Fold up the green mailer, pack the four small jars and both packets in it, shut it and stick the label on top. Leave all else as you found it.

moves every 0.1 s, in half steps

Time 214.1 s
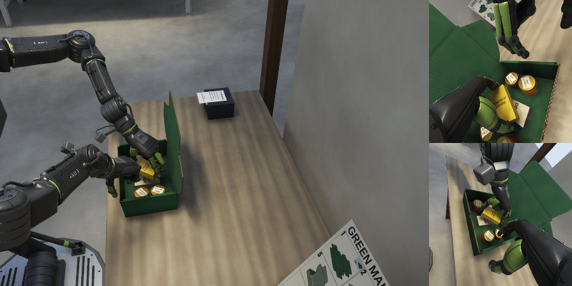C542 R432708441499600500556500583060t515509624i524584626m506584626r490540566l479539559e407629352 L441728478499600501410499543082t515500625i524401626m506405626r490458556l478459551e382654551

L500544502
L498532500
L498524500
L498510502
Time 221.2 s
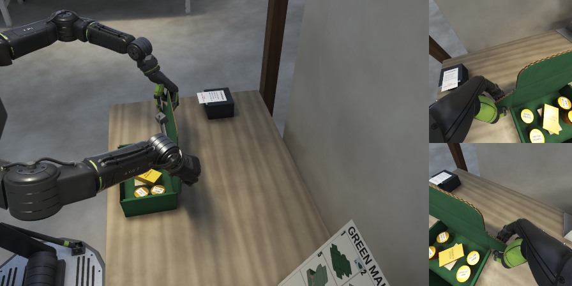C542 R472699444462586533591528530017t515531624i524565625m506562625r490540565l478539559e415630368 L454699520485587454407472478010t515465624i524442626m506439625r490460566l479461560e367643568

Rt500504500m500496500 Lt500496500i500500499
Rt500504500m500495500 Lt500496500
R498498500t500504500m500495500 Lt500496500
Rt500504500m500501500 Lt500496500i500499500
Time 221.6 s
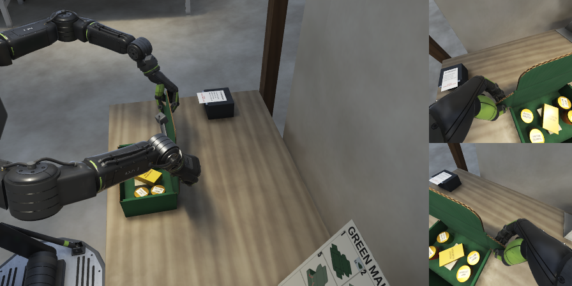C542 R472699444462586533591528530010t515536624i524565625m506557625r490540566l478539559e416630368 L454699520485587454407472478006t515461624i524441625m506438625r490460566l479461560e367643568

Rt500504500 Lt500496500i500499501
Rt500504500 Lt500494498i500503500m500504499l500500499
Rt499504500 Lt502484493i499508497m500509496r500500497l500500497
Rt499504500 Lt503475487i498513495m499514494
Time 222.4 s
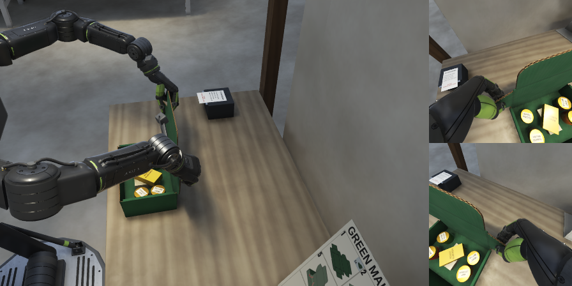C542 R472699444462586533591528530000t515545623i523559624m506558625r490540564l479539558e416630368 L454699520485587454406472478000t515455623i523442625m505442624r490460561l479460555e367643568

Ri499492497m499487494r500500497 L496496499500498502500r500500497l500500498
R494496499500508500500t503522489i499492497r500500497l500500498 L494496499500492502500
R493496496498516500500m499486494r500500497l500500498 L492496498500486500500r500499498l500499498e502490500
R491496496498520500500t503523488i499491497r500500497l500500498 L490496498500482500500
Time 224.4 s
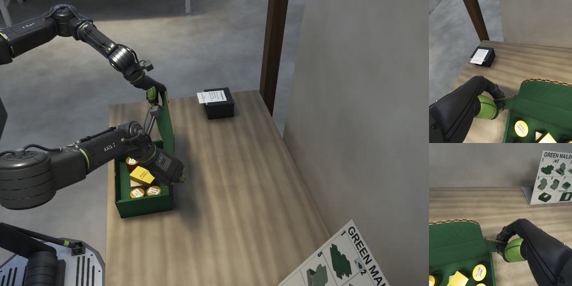C542 R467698444492589545590526465000t513545623i523555623m505560625r490543556l478542551e414622368 L449699517513590458438474426000t513455623i522445624m507440625r490457556l478458551e368638567

R491496504498520500500 L493496492502482502500t506475487i499509496m498516492
R491496504498520502500 L493496492500482500500
R489498504498518502500 L494496491500482500500
R489498504500520500500 L494498491502482500500
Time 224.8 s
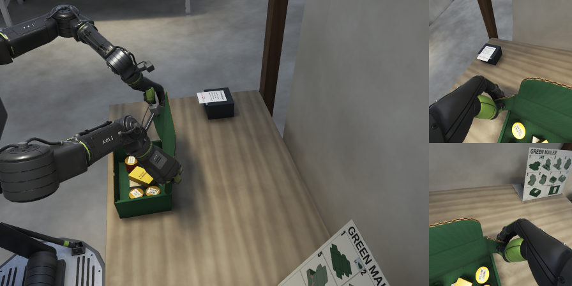C542 R465698445498590544584525451000t512545623i523555623m504560625r490543556l478542551e415621371 L449699517518590461449475418000t513455623i523445624m504440625r490457555l478458551e370638566

R489498506500520500500t508524488m501481490 L494498491502482500500
R491498506498520502500 L494498491500482502500
R491498506498520502500 L494498491500482502500
R491498504498520502500t509526487 L494498491502482502500
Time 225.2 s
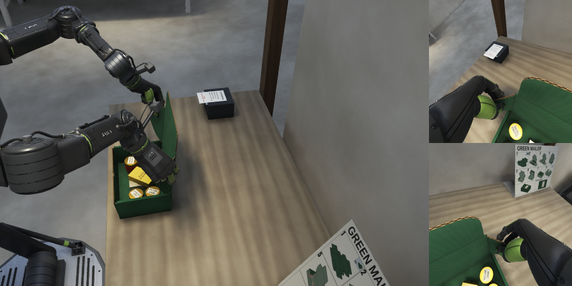C542 R464698446505590543575525439000t512544623i523555623m500559625r490544556l478542551e416620374 L448698515523591465460476412000t513455623i523445624m504440624r490457555l478458551e372638563

R491498502500520500500e505492526 L494498491502482500500
R493500503500520500500 L496500491500482500500t508476488i498509497
R493498505498520502500 L496500491500482502500e515498485
R493498505498520502500 L496500491500482502500e518496481
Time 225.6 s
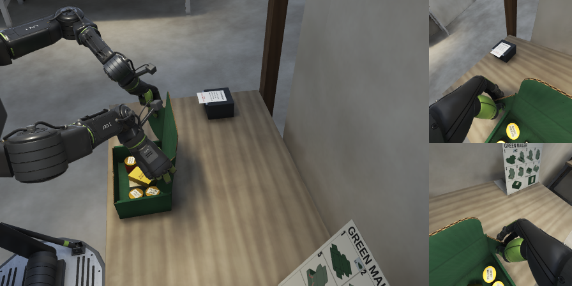C542 R463698447511591540565524428000t513544623i523556623m500558625r490544556l478542551e417618379 L448698514528591469473476407000t513456623i522445624m504441624r490457555l478458551e375637560

R495500505500520500500i498493497m505481490 L496500491502482500500e518500481
R493500505500520500500 L496500489502482500500e516500483
R493498505500520500500 L496500489500482502500
R492498507498520500500t507525487m502483490 L496500489500482502500
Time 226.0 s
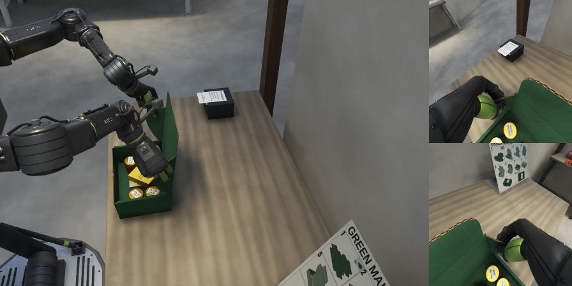C542 R462698448518591537554523419000t514544623i522556623m503558625r490544556l478542551e417618384 L447698513531591474486477404000t513456623i522445624m504441624r490457555l478458551e379637557

R494498507498520500500 L498500491500482502500
R495498505500520500500 L498500491500482500500
R495500505500520500500 L498500489500482500500
R495500505500518500500 L498502489502484502500
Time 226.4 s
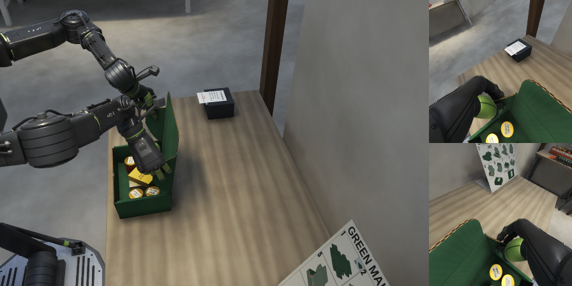C542 R462698449524591533542521412000t513544623i522556623m502558624r490544556l478542551e418619389 L447698512534592479499478402000t514456623i522445624m504441624r490457555l478458551e382637554

R495500503500516502500 L498502491502486502500
R496500501500512502500 L499502494500490500500
R498500500500508500500 L499502496498494500500
L499502496
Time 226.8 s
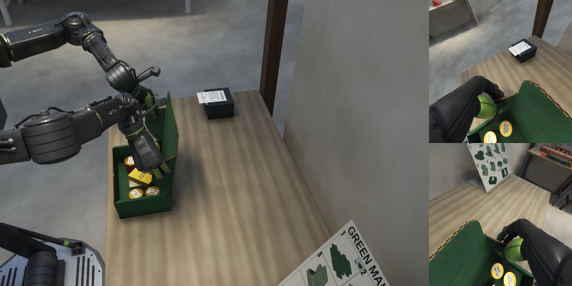C542 R462698450526592531535521409000t513544623i522556623m502558624r490544556l478542551e419619392 L447698511536592482505479402000t514456623i522445624m504441624r490457555l478458551e383638551

hold
Rt506526487m503482491
hold
Rm501484491
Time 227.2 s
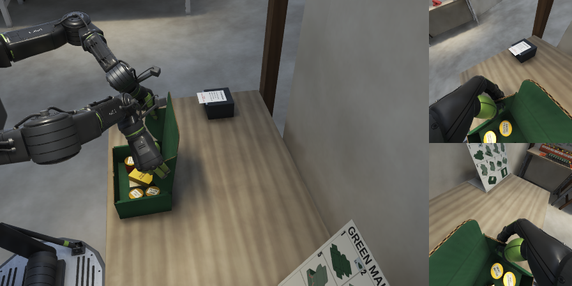C542 R461698449526592531535521409000t515544623i522556623m509557624r490544556l478542551e419619392 L448698511536592482505479402000t514456623i522445624m504441624r490457555l478458551e384638551

R500498500502498500500t502516493i499496498m497490495 L498502498t504485494i499506498m501509496
R500498500502494500500t499503499i500499500m498498499 L498502500498506502500t501497499i500501499m500502499
R498498498502490500500t500498500i500502500m501502500 L500502502498512500500t500502500i500498500m500498500
R501498496502488500500t500496500i500504500m499503500 L500502502498512500500t500503500i500496500m499496500
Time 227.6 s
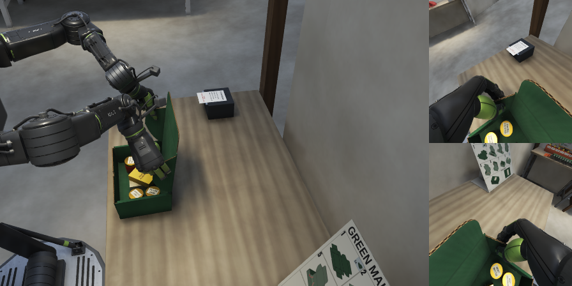C542 R462698449524591533540522411001t514542623i522558623m506560625r490544556l478542551e419619391 L448698512535592480500478402002t513458623i522443624m504440624r490457555l478458551e383638552

R501500494502484500500t500488500i500509500m499507500r500499501l500499501 L499502504498516500500t501512500i500492500m500492500r500501501l500501501
R504500493502474500500t501480501i501517502m500516500r500499502e496496472 L501500506498526500500t501521501i500484501m501483501r500501502l500500503
R506498489502466500500m501516500r500499505l501498505e493494464 L502498511498534500500t501518501i501488501m502484501r500502506l500501504
R506498489502462500500i501506501m501513499r500497505l501499503 L501498513496538499500m502494501l501503504
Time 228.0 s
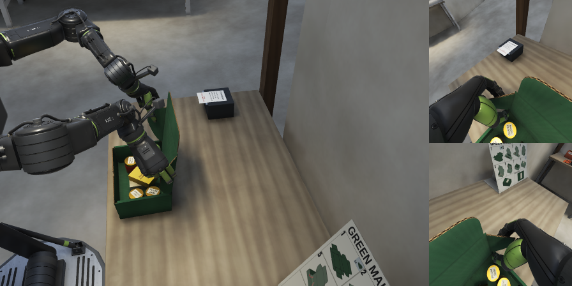C542 R463698448516591538557523421036t515524624i523574625m506577625r490542559l478540554e418618385 L448698513529591471480477405036t514477624i523428625m505423625r490459560l478459555e379638557

R507498487504462501500i501499500m501504500r500498506l501499506 L501500513496538499500m501503500r500502508l501502504e471498531
R507498487504462501500t500498500m500495501r500499505e495502474 L503498513498538500500m501505500l501501504e472496527
R505492487504466501500m500493501l500499504e490506459 L499490512498536500500r500500502e471496522
R498478481502474500500r500500502e485502454 L488478516498526500500r500500501e470492526
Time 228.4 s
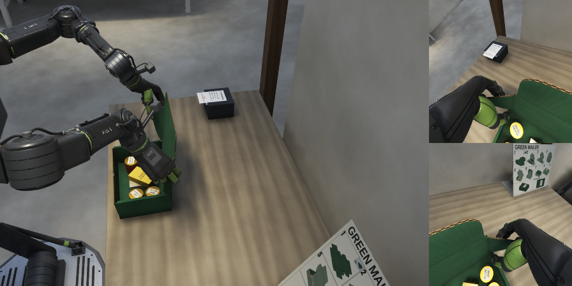C542 R464697445504590543576525440036t515522624i524572625m506574625r490540565l479539559e416619375 L448698516520591463455475414036t515479624i523428625m506428625r490460565l479461559e372637563

R491464476502482500500l500500501e482490457 L482462517498518498500l500500501
R489458473502484500500e480484459 L480458518498516498500
R490458471502486500500 L479458520498516500500
R490454469502486500500 L479454524498514500500
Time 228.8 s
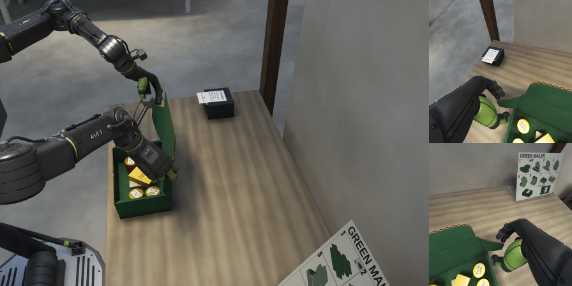C542 R462689439499590544583526450036t515521624i524572625m506573625r490540566l479539560e411616366 L444689520516590459445474421036t515479624i523428625m506428625r490460566l479461560e365634569

R491450467502486500500 L478450526498512500500
R493452468500488500500 L479452524500512500500
R491462474500490500500 L481460521500510500500
R496474483 L489474514500506500500
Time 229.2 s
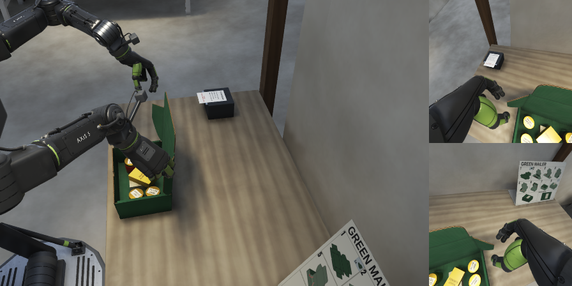C542 R460679433495589545587526457036t515521624i524572625m506573625r490540566l479539560e406614357 L440680525513590458439474425036t515479624i523428625m506428625r490460566l479461560e357631574

R498486491500498500500 L494486507500504502500
hold
R498498498
hold
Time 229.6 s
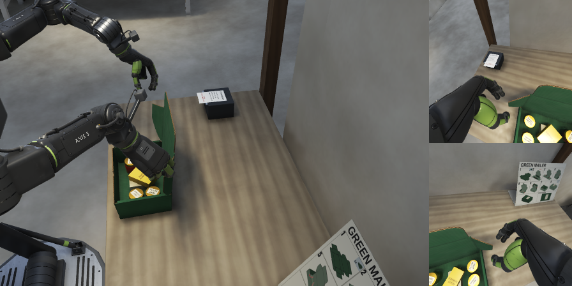C542 R460679433495589545587526458036t515521624i524572625m506573625r490540566l479539560e405614356 L440679526512590457438473426036t515479624i523428625m506428625r490460566l479461560e356631574

hold
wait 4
Lt500513500i498489500m497506501r500501495l500501496
R496498499 Lt500521500i497487501m498512496
Li497488501m499512496r500501495l501501496
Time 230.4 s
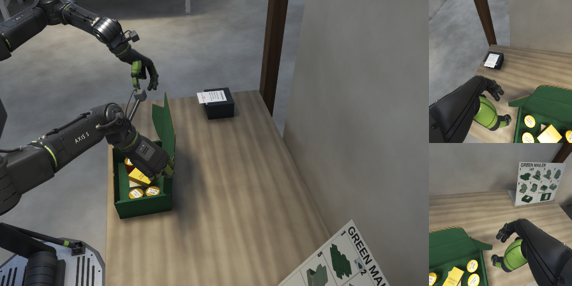C542 R460679433495589545587526458036t515521624i524572625m506573625r490540566l479539560e405614355 L439679526512590457438473426044t515485625i522422626m505431626r490461563l479462558e356631574

Li499493501m501512495r500501496
Li500494500m500511494
Li500494500m500511494
Li500494500m500510493
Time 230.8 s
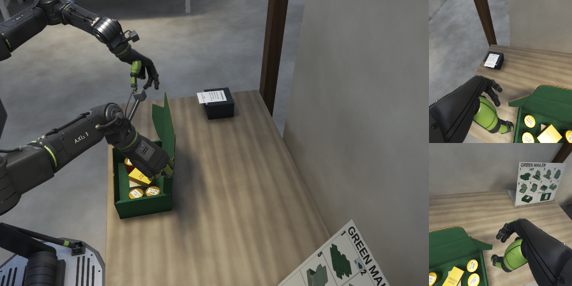C542 R460679433495589545587526458036t515521624i524572625m506573625r490540566l479539560e405614355 L439679526512590457438473426055t514499624i520410627m505449617r491462559l479462555e356631574

Lm500510493
Li500496500m500509492
Li500495499m500509492
Li500495499m500508491
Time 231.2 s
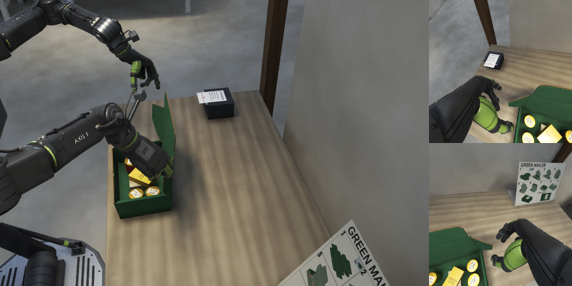C542 R460679433495589545587526458036t515521624i524572625m506573625r490540566l479539560e405614355 L439679526512590457438473426053t514500624i521404626m505461607r491462559l479462555e356631574

Li500495499m501508491
Rt500492500i497508500m498493500r500499495l501499496 Li500497500m501507491
Rt500479500i497513500m497491499 Li500498500m500506491
Rm498488495r500498495l501499496 Li500496499m500506490
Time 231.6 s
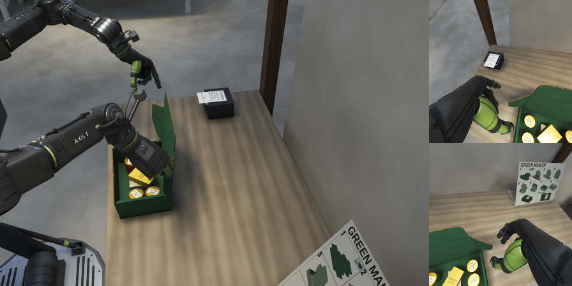C542 R460679433495589545587526458045t514513625i522579625m504567625r490539562l479538557e405614355 L439679526512590457438473426051t514500624i521398626m506470596r491462559l479462555e356631574

Ri499506501m500488495r500498497 Lm500504492
Ri499503501m501489495 Li500497499m500501494
Ri499502501m501489494 Lm500500496
Ri500504500m501489493 Lm500499496
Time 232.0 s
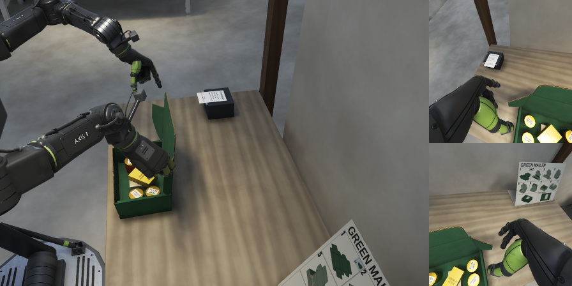C542 R460679433495589545587526458054t514501624i520586626m505552618r490537560l479538555e405614355 L439679526512590457438473426051t514500624i521395624m505473587r491462559l479462555e356631574

Ri500504500m500490493 Lm500499496
Ri500504500m500491492 Lm500499496
Ri500503500m499491492 Lm500499496
Ri500503500m499492491 Lm500499496
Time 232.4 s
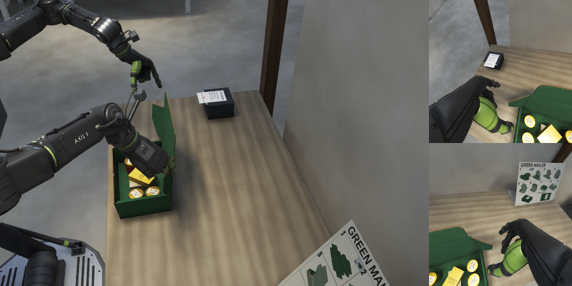C542 R460679433495589545587526458051t514501624i520591626m505541609r491537559l479538555e405614355 L439679526512590457438473426051t514500624i521395624m505472582r491462559l479462555e356631574

Rm500492491 Lm500499497
Ri500502500m501493491 Lm500498497
R498496502500496500500m501495493 L497500497501500496500
R501478515497486495500i500501500m501496493 L495504487509506488500m500499498
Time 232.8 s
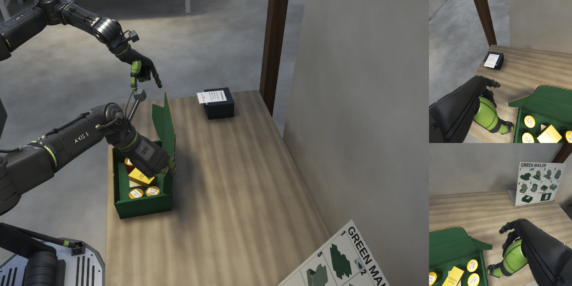C542 R460678433494589544587526459047t514500624i521594626m505531597r491537559l479538555e405614355 L439679526513590458438474426052t514500624i521395624m505470577r491462559l479462555e356631574

R504460528491474492500i500501500m500496493e504480519 L491510474515512477500m500499497
R503452535490466490500i500501500m500497493e505474526 L491512467518514471500
R502452537490466488500i500501500m500498495 L489512467518514471500m500499498
R503458535490466488500i500501500m500499496 L491514467518514471500m500498498
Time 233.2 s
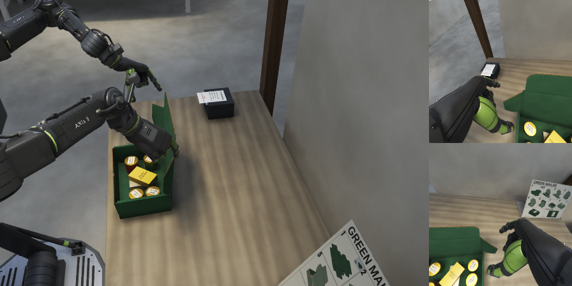C542 R461669440492593537596517478046t514500624i521595626m505527589r491537559l479538555e405609360 L438682520527591468428496431053t514500624i521395624m505469574r491462559l479462555e356633575

R501464533490466490500i500501500m500500497 L491514467518514471500
R502470531490468490500i500501500m500501497 L493514466518514473500m500498498e514516493
R500474531490468490500i500501500m500501497 L493516466518512473500m500499498e518516492
R499480533490466490500i500502500m500501497 L495516468518514471500m500499498
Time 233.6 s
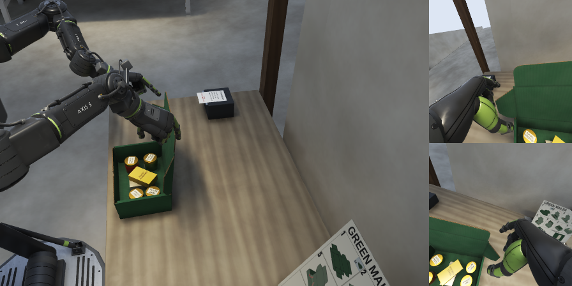C542 R462663446491596527600509502047t514500624i521597626m505527585r491537559l479538555e407607364 L438685513542587476423521440054t514500624i521395624m505467572r491462559l479462555e358637574

R499484533492466490500m500501497 L495516468519514469500m500499498
R497490532491466492500i500502500m500501497 L496518469518514471500m500498498
R495490532491466492500i500503499m500501497e509496524 L499518467518514471500m500498498
R495494534490466492500i500504499m500501497 L501520467518514471500m500498498
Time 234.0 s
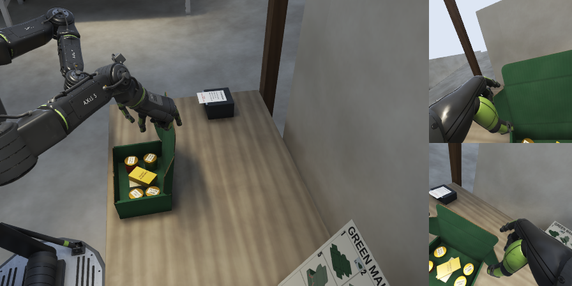C542 R462661454492598518596503527049t514500624i521600626m505528581r491537559l479538555e409607369 L438689506558579483424546453055t514500624i521395624m505465569r491462559l479462555e362644571

R495496534490466492500i500504499m500501497 L503520468518516471500m500498498
R492500535491466492500i500501500m500501497 L503522468518516471500m500498498e523530480
R492502537491466492500i500503499 L503522466518516471500m500498498
R492506537491466492500m500501497 L505522466518514471500m500498498
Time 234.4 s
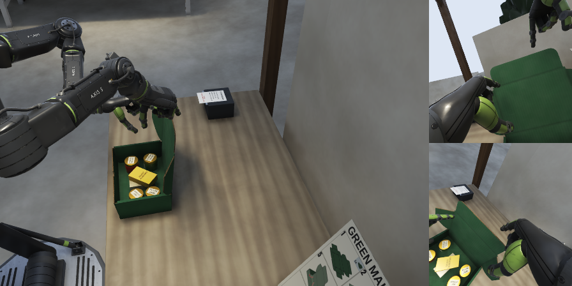C542 R461661461495600508586501551051t514500624i521603625m505530577r491537559l479538555e411608375 L439694499572567485432567470056t514500624i521395624m505462566r491462559l479462555e367652567

R490506539491466492500m500501498 L505524468520514474500m500498498
R490508539489466494500m500501498 L505524468518516473500
R490510537489470494500m500502498e511506535 L507524469518516471500m500499499
R491504523495482497500e506502522 L507524469518514471500
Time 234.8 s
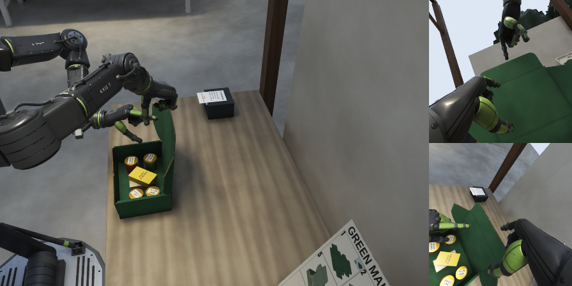C542 R460663470499600499570501571053t514500624i521605625m505531574r491537559l479538555e414610382 L441699492583553485445583488057t514500624i521395624m505460564r491462559l479462555e370659562

R495500505m500502498e503502507 L505522468518514471500
Rm500501498 L505524466518516471500
Rm500501497 L507522469518514473500
Rm500501498 L504514480510508484500
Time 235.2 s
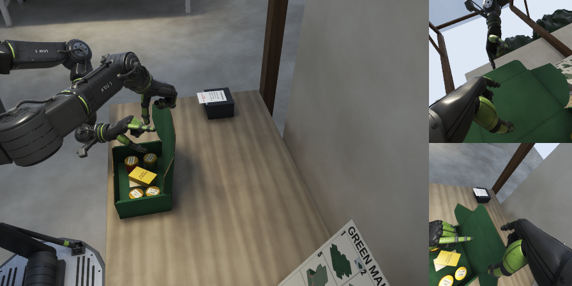C542 R459664470499600499569502573054t514500624i521605625m505533571r491537559l479538555e414610383 L443704486591537482463593505058t514500624i521395624m505460564r491462559l479462555e374666555

Rm500502498
Rm500502498
hold
Rm500502498
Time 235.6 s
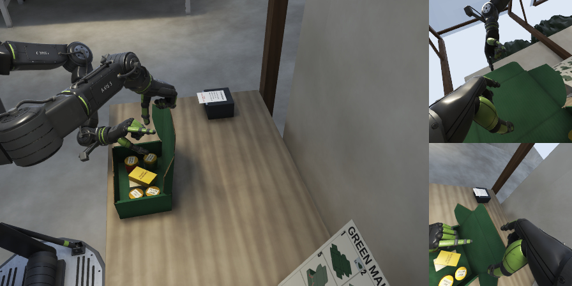C542 R459664470499600499569502573055t514500624i521605625m505536568r491537559l479538555e414610383 L444705485592535481466594506058t514500624i521395624m505460564r491462559l479462555e375667555

Rm500502498
R496508499m500502498 L506498499
R494524499502498500500m500502498 L520498500502502500500
R492536500m500502498 L533498499
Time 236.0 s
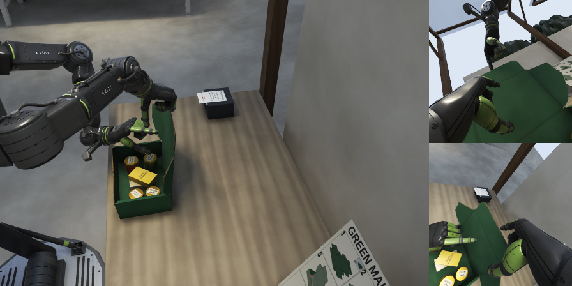C542 R459667470499600499568501573056t514500624i521605625m505538566r491537559l479538555e415611382 L447705485592535481465594507058t514500624i521395624m505460564r491462559l479462555e375666554

R490538500m500502498 L535498497
R488530497 L527498498
R484512497502500500500
R477502493505502495500i501501499
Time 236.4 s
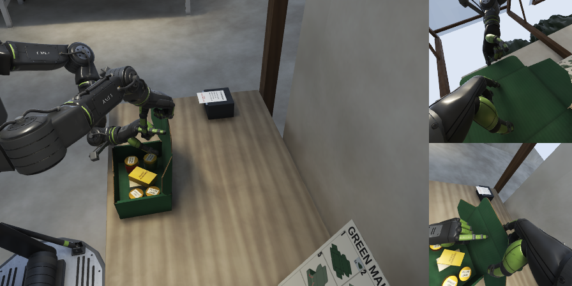C542 R457673470499600501568500573057t514500624i520606624m505540564r491537559l479538555e415613381 L452705485592535481465594507058t514500624i521395624m505460564r491462559l479462555e377666553

R461506490513506486500i501501500e486486468 Li501499500
R449514489521510480500i502501500e486492460 Li501498499
R445522488523510478500i502502499 Li501497499
R451528492521508480500i502497501 Li500496499
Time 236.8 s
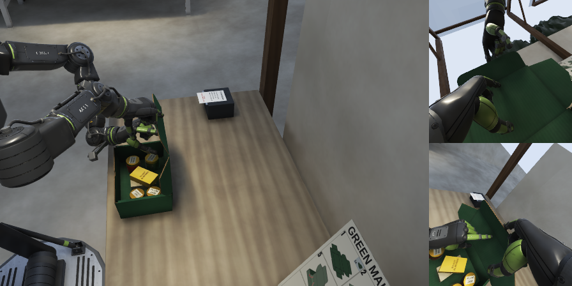C542 R449675469512598512572483567059t514500624i521609623m505540564r491537559l479538555e413613373 L451705485592535480466594508057t514500624i523396625m505460564r491462559l479462555e377666553

R458532495518506481500i502495502 L506500501i497496498
R465528499515504485500i502495502 L492500509i495496498
R472520498510504490500i502495502 L467500522i495496498
R476518499506502493500i501494502 L446502533
